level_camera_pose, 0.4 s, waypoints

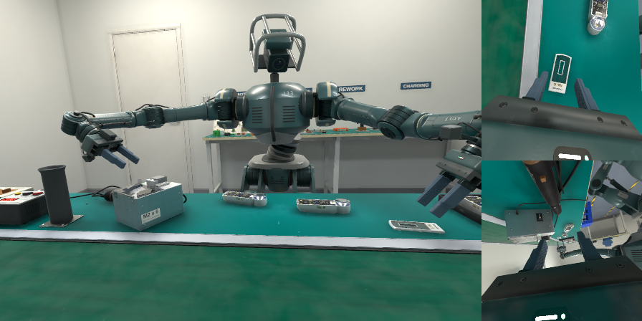R -350 131 736, 80 58 -15, 18 0 98, 58. L 393 205 489, -55 82 16, 26 -1 97, 52. Base. Camera 1019, -1 19 98, 100 4 0
R412533434580558485518500598058 L598551372445582516526499597052 B500500500

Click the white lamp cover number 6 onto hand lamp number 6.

L592561373445582515526500597052
